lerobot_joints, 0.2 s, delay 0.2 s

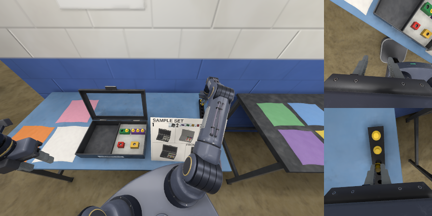R joints 40 56 -8 42 -8 68 -8, 494 -629 64, 0 0 -100, -55 -83 0, 12. L joints 16 -9 10 107 -19 80 -3, 316 321 332, 0 0 -100, 1 -100 0, 50. Torso joints 589. Base. Head -24 49. Camera 44 -33 750, 60 -27 -75, -41 -91 0
{"right_j1.pos": 40.3, "right_j2.pos": 56.1, "right_j3.pos": -7.6, "right_j4.pos": 42.2, "right_j5.pos": -8.4, "right_j6.pos": 67.9, "right_j7.pos": -8.1, "right_grip.pos": 11, "left_j1.pos": 16.3, "left_j2.pos": -9.4, "left_j3.pos": 9.6, "left_j4.pos": 107.1, "left_j5.pos": -18.5, "left_j6.pos": 80.1, "left_j7.pos": -3.4, "left_grip.pos": 45, "t1.pos": 588.7, "forward.pos": 0.0, "left.pos": 0.0, "turn_left.pos": 0.0, "pan.pos": -24.1, "tilt.pos": 48.8}

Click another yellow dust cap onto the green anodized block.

{"right_j1.pos": 36.6, "right_j2.pos": 48.6, "right_j3.pos": -8.2, "right_j4.pos": 46.9, "right_j5.pos": -8.9, "right_j6.pos": 71.5, "right_j7.pos": -6.0, "right_grip.pos": 0, "left_j1.pos": 16.4, "left_j2.pos": -9.4, "left_j3.pos": 9.6, "left_j4.pos": 107.1, "left_j5.pos": -18.5, "left_j6.pos": 80.1, "left_j7.pos": -3.4, "left_grip.pos": 45, "t1.pos": 588.7, "forward.pos": 0.1, "left.pos": 0.0, "turn_left.pos": 0.0, "pan.pos": -24.1, "tilt.pos": 48.8}
